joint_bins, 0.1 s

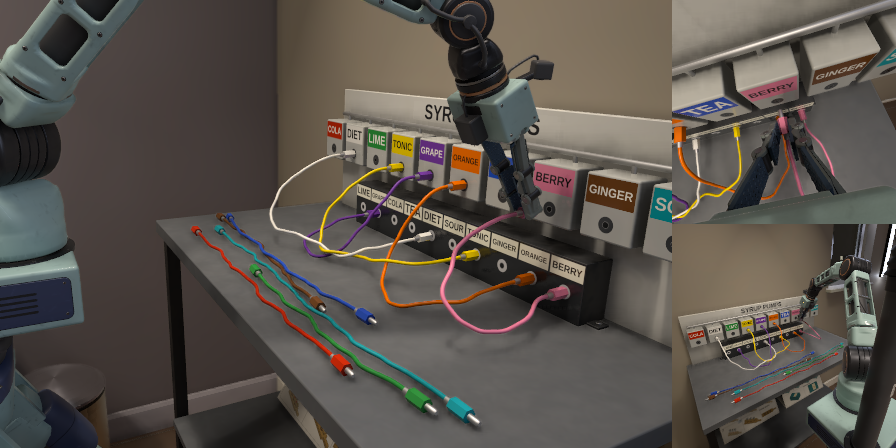R joints 46 39 26 75 -3 42 -27, 673 -293 1035, 50 0 -87, -1 -100 0, 15. Torso joints 335. Base. Camera 47 -869 1221, 47 84 -27, 88 -48 2

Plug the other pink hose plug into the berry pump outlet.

126 130 127 126 127 129 129 0 128 128 128 128
